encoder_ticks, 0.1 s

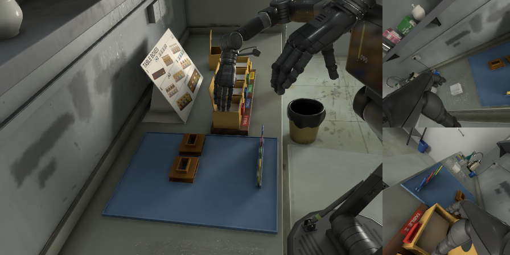R joints 68 70 -79 102 104 -50 -48, 443 -283 114, 9 -2 -100, 37 93 2, 96, tips 15 -12 123, 21 101 126, 4 106 125, -13 106 122, -27 101 104. L joints 110 58 -62 104 84 -104 43, 433 290 473, 0 0 -100, -100 0 0, 96, tips 15 12 123, 21 -106 124, 4 -106 125, -13 -107 122, -28 -104 102. Torso joints 354. Base. Camera 732 864 793, -10 -83 -56, -98 18 -9
2818,2841,1152,3205,3231,1482,1497,96,15,-12,123,21,101,126,4,106,125,-13,106,122,-27,101,104,3294,2707,1339,3230,2999,862,2536,96,15,12,123,21,-106,124,4,-106,125,-13,-107,122,-28,-104,102,354,0,0,2048

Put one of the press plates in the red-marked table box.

2822,2838,1153,3208,3227,1480,1506,96,15,-12,123,21,105,124,4,105,125,-13,106,122,-29,103,102,3294,2707,1339,3230,2999,863,2536,96,15,12,123,21,-106,124,4,-106,125,-13,-107,122,-28,-104,102,354,0,0,2048
